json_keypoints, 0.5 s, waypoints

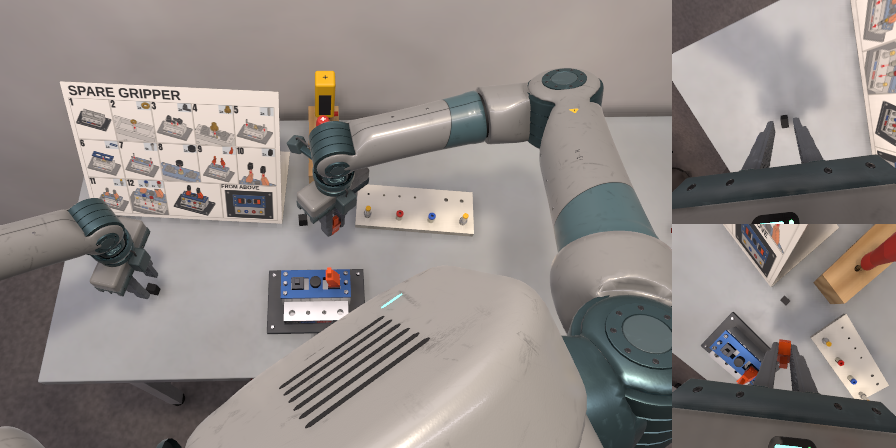R 512 -111 116, 0 0 -100, 38 -93 0, 20. L 531 275 53, 0 0 -100, 86 -51 0, 34. Base. Camera 72 36 1053, 42 -15 -90, -31 -95 1
{"right": {"points": [512.2, -111.0, 236.2, 504.3, -91.9, 116.3, 519.5, -129.4, 116.1]}, "left": {"points": [531.2, 275.1, 172.7, 554.9, 261.0, 52.7, 508.0, 288.8, 52.6]}, "base": [0.0, 0.0, 0.000]}

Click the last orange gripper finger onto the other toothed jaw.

{"right": {"points": [462.2, -46.1, 241.7, 448.5, -37.2, 121.9, 473.4, -54.9, 121.6]}, "left": {"points": [531.0, 275.0, 172.6, 554.7, 261.0, 52.7, 507.8, 288.7, 52.5]}, "base": [-0.1, 0.0, 0.000]}
